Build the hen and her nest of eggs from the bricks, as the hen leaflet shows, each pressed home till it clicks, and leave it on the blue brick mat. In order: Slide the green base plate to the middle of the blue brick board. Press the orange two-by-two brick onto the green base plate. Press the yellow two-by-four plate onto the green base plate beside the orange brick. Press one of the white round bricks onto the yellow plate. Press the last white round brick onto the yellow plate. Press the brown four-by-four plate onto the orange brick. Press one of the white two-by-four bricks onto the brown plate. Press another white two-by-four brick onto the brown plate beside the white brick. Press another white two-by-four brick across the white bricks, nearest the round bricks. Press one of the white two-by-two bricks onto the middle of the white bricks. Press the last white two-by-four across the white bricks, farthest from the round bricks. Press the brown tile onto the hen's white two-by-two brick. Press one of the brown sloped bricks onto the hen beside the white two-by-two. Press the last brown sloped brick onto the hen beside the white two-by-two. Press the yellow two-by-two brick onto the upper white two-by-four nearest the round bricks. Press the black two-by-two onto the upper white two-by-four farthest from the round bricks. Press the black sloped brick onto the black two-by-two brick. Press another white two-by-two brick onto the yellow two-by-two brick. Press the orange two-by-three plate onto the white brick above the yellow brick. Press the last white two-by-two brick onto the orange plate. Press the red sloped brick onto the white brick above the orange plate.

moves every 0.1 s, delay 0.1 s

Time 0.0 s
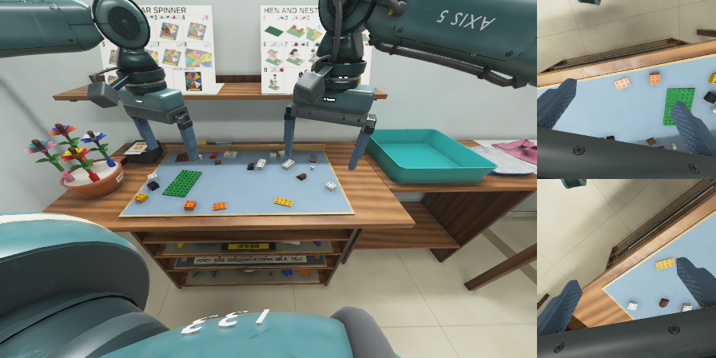C540 R524549322499600499408500539110e581509276 L447554335499600499408500540110e389504288 E523540

hold
B503502503
B511507512
B521514524
B531521535
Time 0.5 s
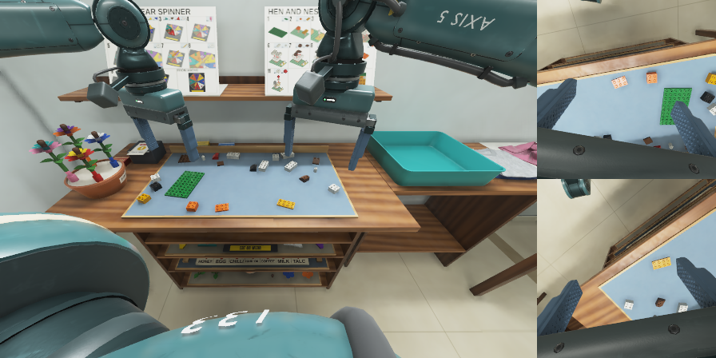C540 R524548322499600500408499539110e582509274 L447553335499600500408499540110e390504288 E523540

B540527544
B546531551
B550535556
B551536558
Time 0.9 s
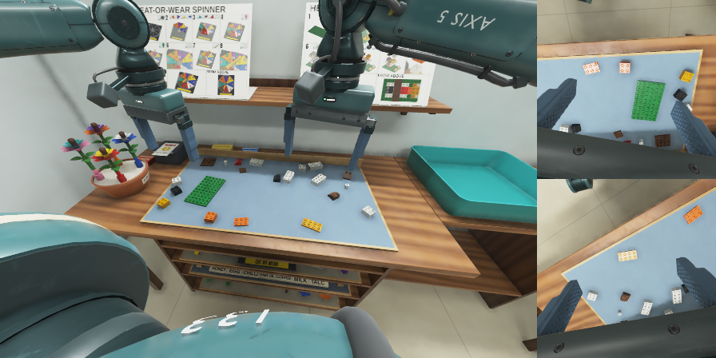C540 R524549322499600499408500539110e583509271 L447553335499600500408500540110e391504287 E523540

B551536557
B548534554
B543530549
B536525542
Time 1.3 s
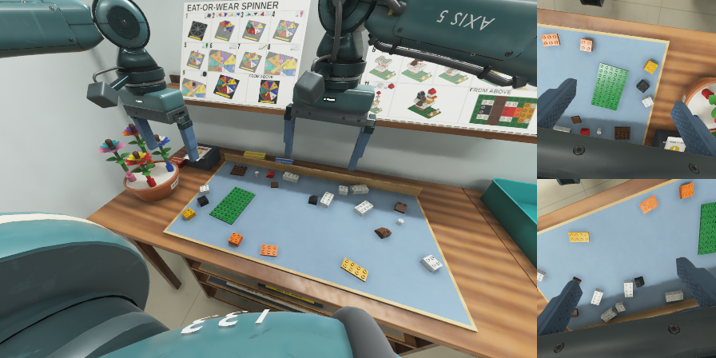C540 R524549322499600499408500539110e581509276 L447554335499600499408500540110e389504287 E523540

B528519532
B519512521
B508505509
hold
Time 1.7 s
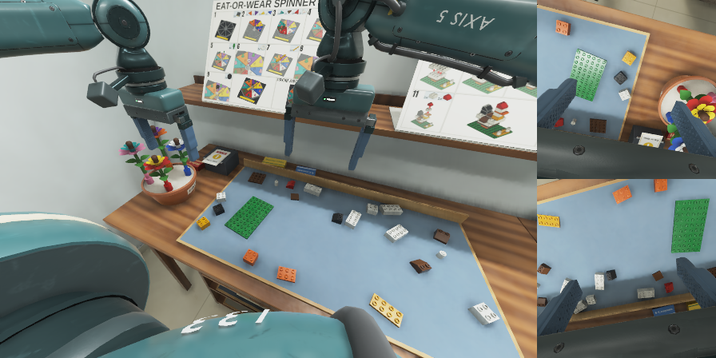C540 R524549322500600499408500539110e582508275 L447554335500600499408500540110e390504287 E523540

hold
hold
hold
hold
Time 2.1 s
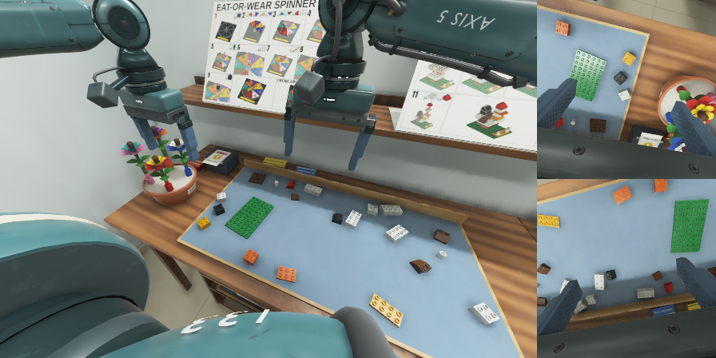C540 R524549322499600499408500539110e581509276 L447554335499600499408500540110e389504287 E523540

hold
E494501
E474503
E445505
E422507
E418508
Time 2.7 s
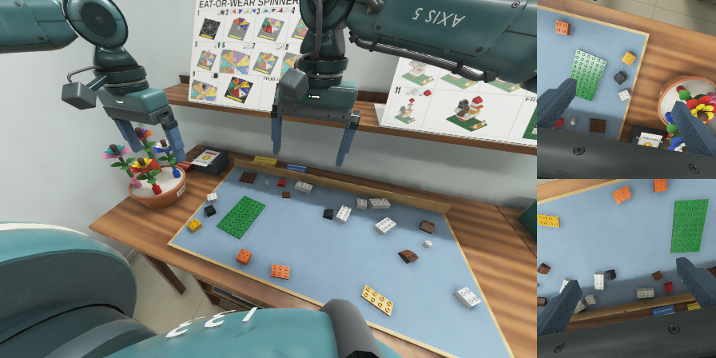C540 R515548324499600499405500530110e577508284 L437553330499600499405500531110e384504277 E518540

E437506
hold
hold
hold
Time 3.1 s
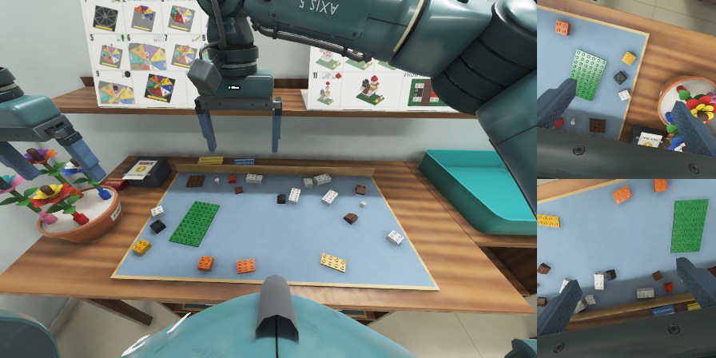C542 R488548324500600499400500502110e558508303 L411553308500600499400500503110e375503243 E502542

hold
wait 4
L499501500
L497502500500498499500
L494503499501497498500e497505495
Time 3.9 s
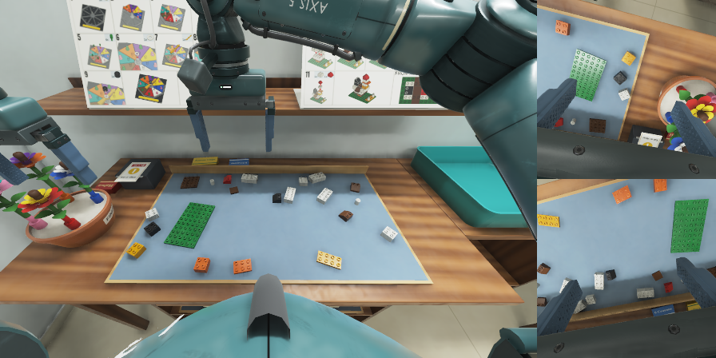C542 R485548324500600499400500499110e556508305 L409553306500600499400500500110e375503239 E500542

L492505499501497498500e496506493
L492507498501496498500e496508493
L491509499501495497500e495511492
L490510499501494496500e494513492
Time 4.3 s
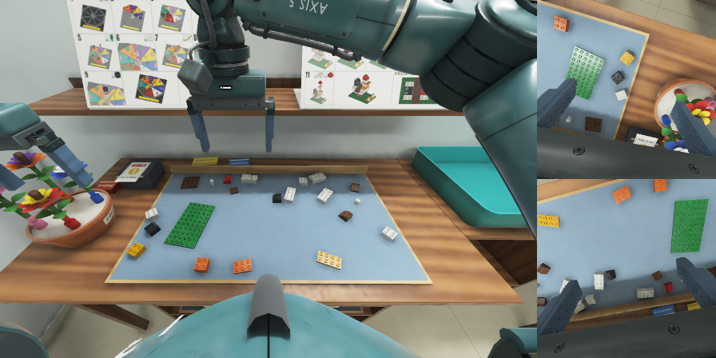C542 R485548324500600499400500499110e556508305 L406555305503600501400503495110e373506237 E500542

L489512498501494495500e493516491
L490515499501494495500e492518491
L492518500501494494500e493520493
L494520500501495494500e493522494
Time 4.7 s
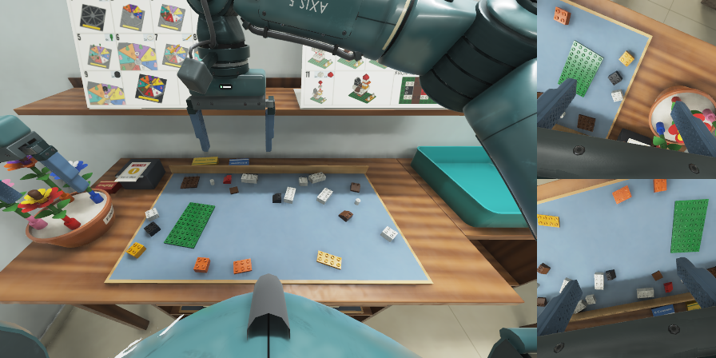C542 R485548324500600499400500499110e556508305 L401561305510599503402510486110e370513233 E500542

L497522501500496494500e493524496
L501524502500496493500e494524499
L504525504500497493500e494527500
L508525506500498493500e495527504
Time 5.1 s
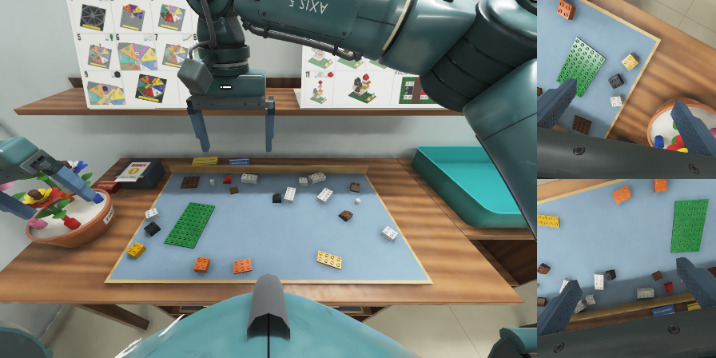C542 R485548324500600499400500499110e556508305 L400570305520598505404521479110e367524231 E500542

L513526508499499493500e496526509
L517526509499501494500e497524513
L521525509499502495500e499522516
L524523510500503496500e500521518
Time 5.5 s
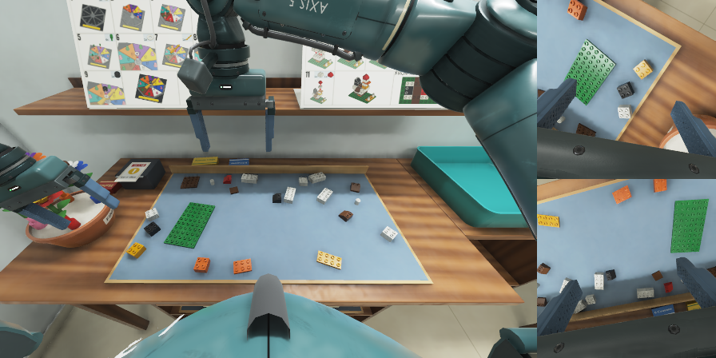C542 R485548324500600499400500499110e556508305 L405582308530595504407530477110e365535235 E500542

L526522511500505497500e501522522
Re500499500 L527520511499506498500e503515524
L528518511499506499500e503508526
L530517511500507501500e505505529
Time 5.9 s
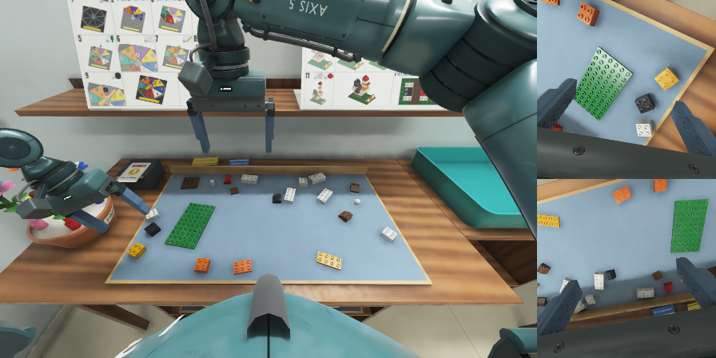C542 R485548324500600499400500499110e556508305 L415591312535594502408535482110e366544244 E500542

L528515510500508503500e506502529
L525513508501508504500e507499527
L521511507501508504500e508496526
L518510507501507505500e508494524
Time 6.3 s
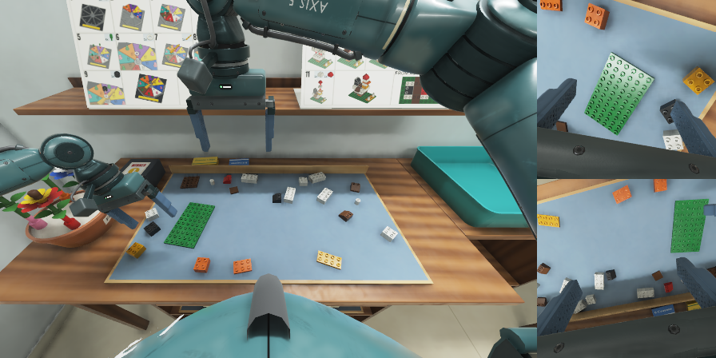C542 R485548324500600499400500499110e556508305 L428598317532595497405532494110e369545256 E500542

L514508506501507507500e508490523
L510507505501507508500e508487522
Re500500500 L507506506502506507500e509486518
L504505506502505507500e508485515
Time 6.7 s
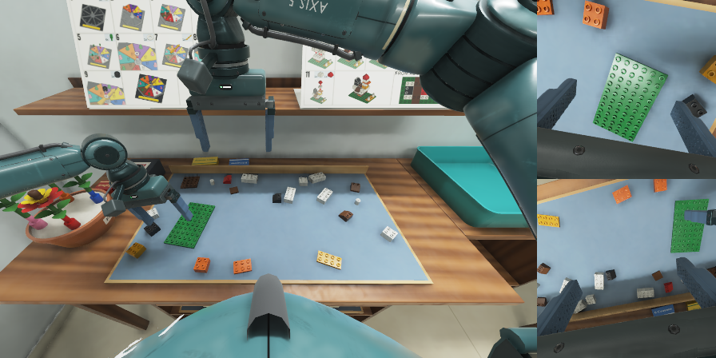C542 R485548324500600499400500499110e556508305 L435602320522597495403522505110e373541267 E500542

L501503505502504508500e509485515
L499502505502504508500e508485512
L498502504502503507500e507488510
L497501504502502506500e506488507
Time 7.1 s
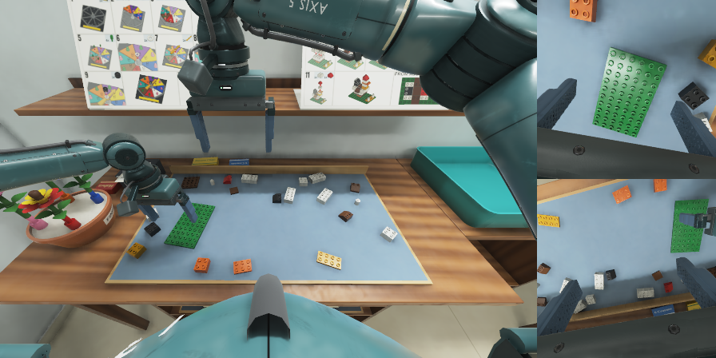C542 R485548324500600499400500499110e556508305 L436603322510599497401510513110e376534273 E500542

L496501503501502505500e505489506
L496500503501502504500e504492504
L497499503501501503500e503492503
L498500501501501502500e502496502
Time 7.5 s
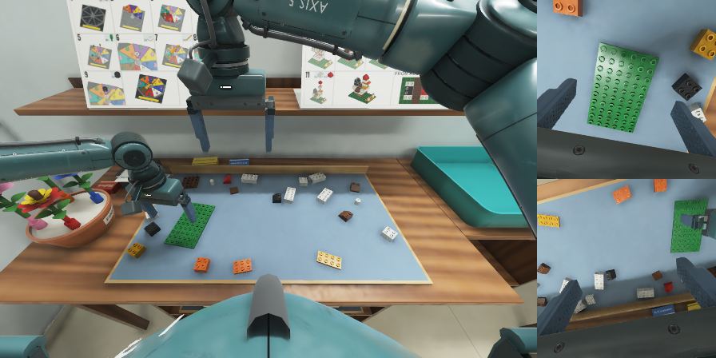C542 R485548324500600499400500499110e556508305 L434604324502600499401502516110e379529276 E500542

hold
hold
hold
hold
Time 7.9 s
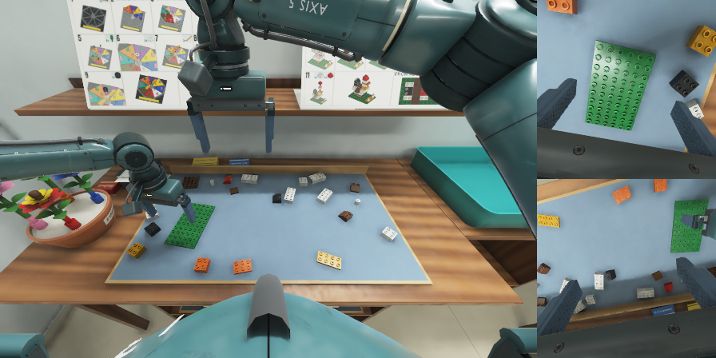C542 R485548324500600499400500499110e556508305 L434604324500600500401500517110e379529276 E500542

R506505498500501500460 L502506505
R512512496500502500500 L504514511
R521523494500503500505 L507525518
R527532492500505500465 L509534521
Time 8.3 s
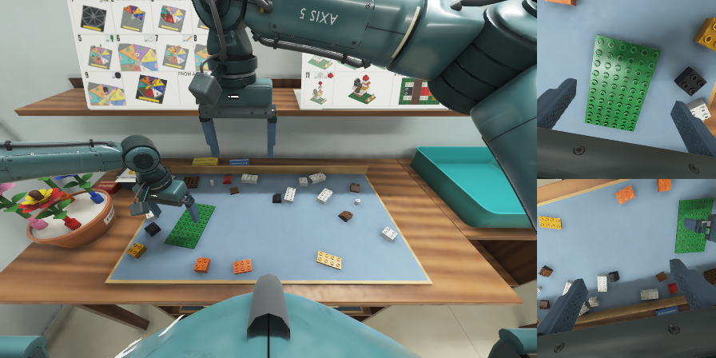C542 R488552323500600499400500501091e559509305 L435609328500600500401500517110e381530279 E500542

R530536490500505500500 L508531517
R530537490500505500500 L504521511e511507513
R530537490500505500500 L501510505
R530537490500505500500 L501503501
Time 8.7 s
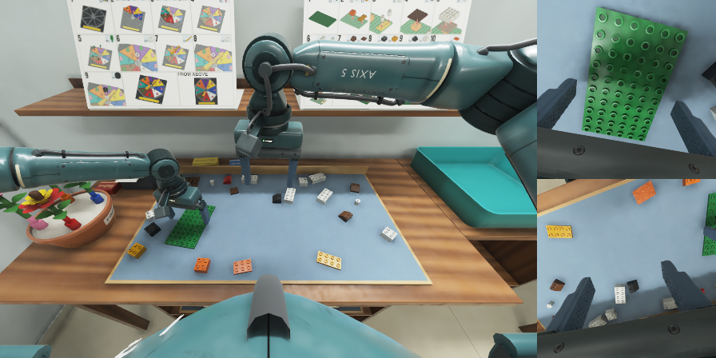C542 R502568318499600500400499509073e574516306 L437621334500600500401500517110e387535287 E500542

R530537490500505500500
R530537490500505500500
R530537490499505500500
R530537490499505500500
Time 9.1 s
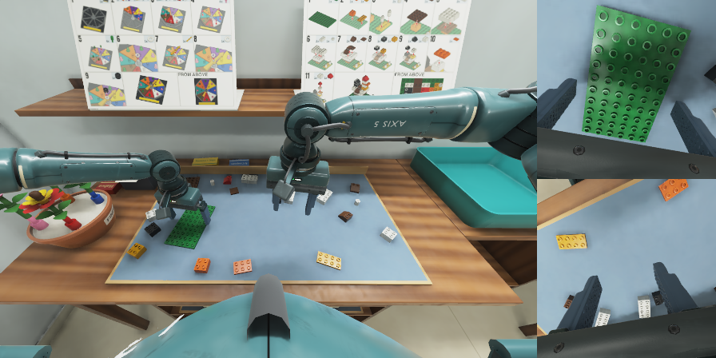C542 R515585314499600500401499517061e588524304 L438621334500600500401500517110e387535288 E500542

R530536490500505499500
R531537490500505499500
R531537490500505500500e525516484
R530537490500505500500
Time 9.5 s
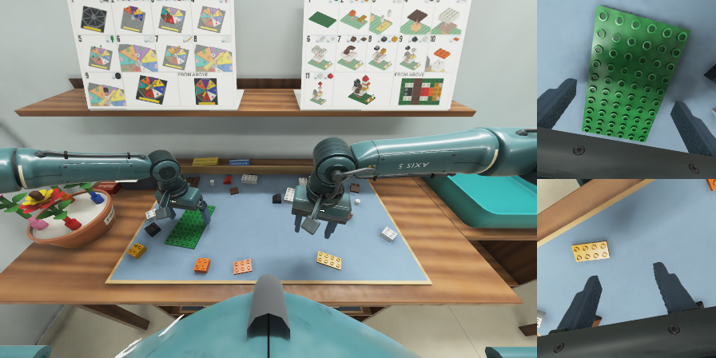C542 R529602310500600500403500525061e600533298 L438621334501600500401500517110e387535288 E500542

R529536491500505500500
R528535491500505500500
R521528493
R512519496500502499500
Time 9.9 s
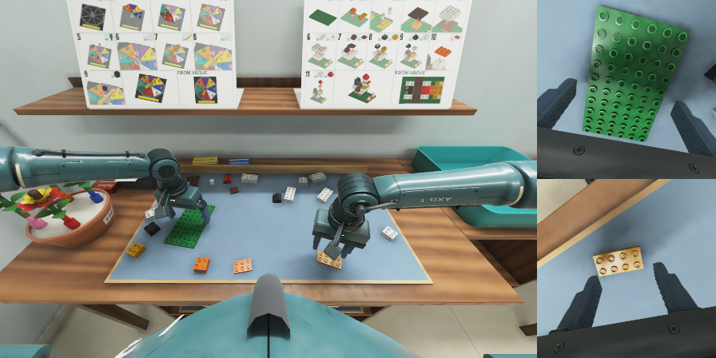C542 R540615306500600500405500531061e611540290 L438620334501600500401500517110e387534287 E500542

R505510498
hold
hold
hold
L500505499
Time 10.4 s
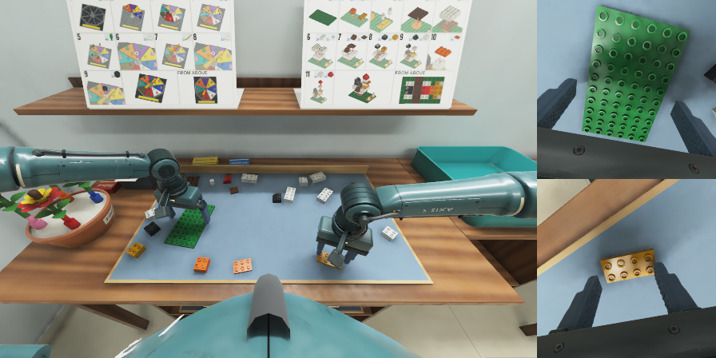C542 R543620305500600500406500533061e613542289 L438620334500600500401500517110e387535287 E500542

L499510499
L499512499
L500511499500501500500e504500504
L500507499e503499503
